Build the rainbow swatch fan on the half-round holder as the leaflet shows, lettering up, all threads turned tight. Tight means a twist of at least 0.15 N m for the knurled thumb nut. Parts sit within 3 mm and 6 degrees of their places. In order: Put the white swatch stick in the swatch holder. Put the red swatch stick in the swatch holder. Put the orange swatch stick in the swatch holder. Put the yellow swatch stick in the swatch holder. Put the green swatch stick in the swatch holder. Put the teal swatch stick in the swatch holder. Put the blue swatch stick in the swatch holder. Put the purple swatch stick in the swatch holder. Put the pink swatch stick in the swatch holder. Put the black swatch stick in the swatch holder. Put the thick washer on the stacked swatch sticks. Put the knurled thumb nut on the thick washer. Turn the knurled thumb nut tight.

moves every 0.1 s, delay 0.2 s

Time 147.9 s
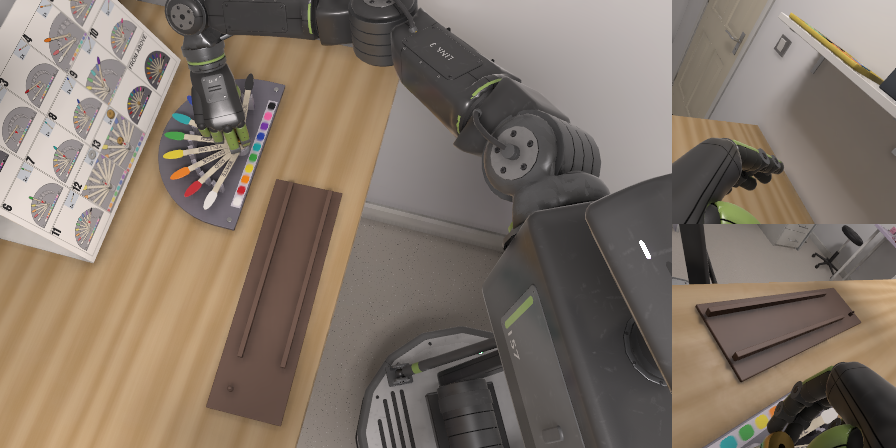C568 R452741391500600500525500403020t515530624i524564625m506565625r490540565l479539558e513679397 L457655226420535548551497586096t515512623i521394624m504394625r487393622l472396602e525681165

R501498499500509500500t502516495i499490498l501501498
R501498500500522501500m500490497r500500497l500500498
R502499499501539501500r500500497l500500498
R502499499501550500500t501515496i498491497m500491497l500500498e542467525
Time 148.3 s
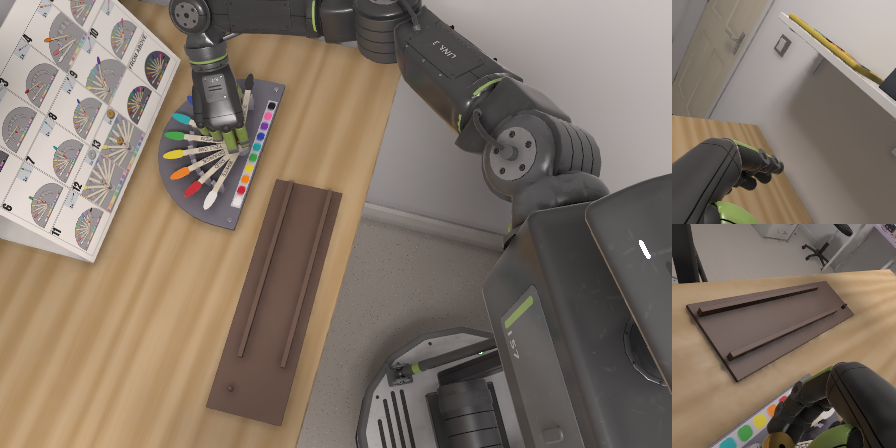C568 R452741391500600500519500402019t515530624i524563625m506564625r490540561l479540555e514679398 L457655226420535549551497586096t515512623i521394624m504394625r487393622l472396602e525681165

R502498499500554500500t501513496i498493497m500493497r500501497l500501498
R502499499500552501500t501511497i499494498m500494498l500501498
R501499499500547501500t501509498i499495499
R502499499500542500500m500494498r499501499l500501499
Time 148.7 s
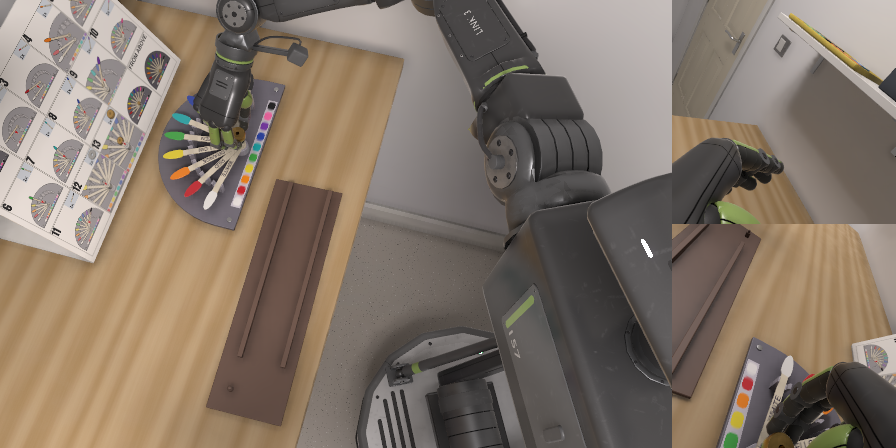C568 R452741391501600500445501417019t515529624i524563625m506564625r490541558l479541552e530666407 L457655226420535549551497586096t515512623i521394624m504394625r487393622l472396602e525681165

R502499499500531500500
R501499499500519501500t501509498m500495498r500502499
R501499499500513501500t501508498i499496498
R502499500501511500500t501507498i500497499
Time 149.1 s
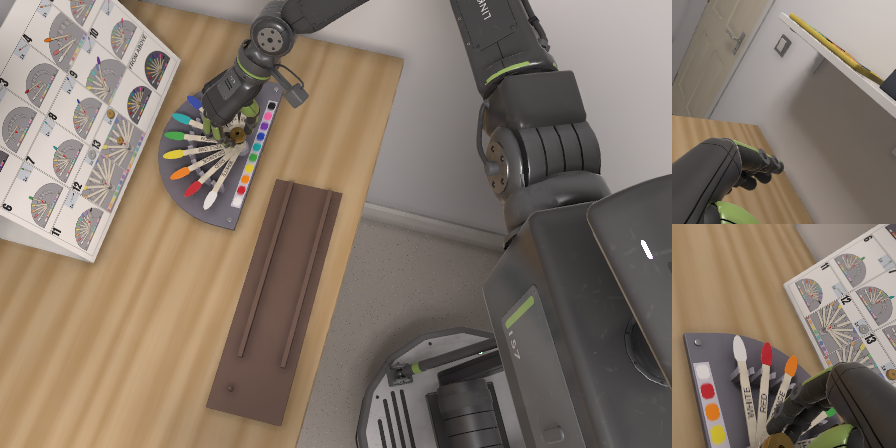C568 R452741390501600500410500457020t515529624i524563626m506564626r490542556l478542551e534650409 L457655226420535548551497586096t515512623i521394624m504394625r487393622l472396602e525681165

R502498500501511500500m500496499e491485496
R502498502501511500500t501508498i499495499m500495498
R502498501500511500500t501510497i499494498m499494497r499500500e473468486
R502497501500511500500m499493498
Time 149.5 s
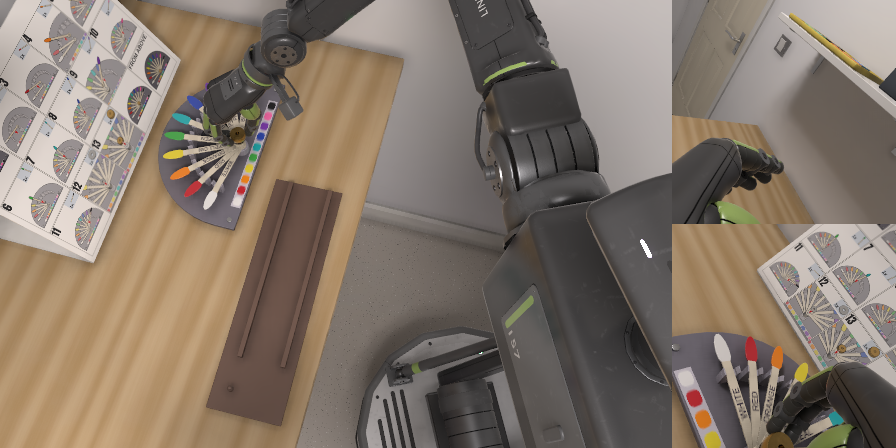C568 R452741391500600500404500473020t515529624i524564626m507564626r490543556l478542551e532644408 L457655226420535548551497586096t515512623i521394624m504394625r487393622l472396602e525681165

R501499498500510500500i499493498
R500499496500511500500t500510497i498491497m500492497
R501498498500517500500i498493498m500493497
R502498499500525500500t503514496
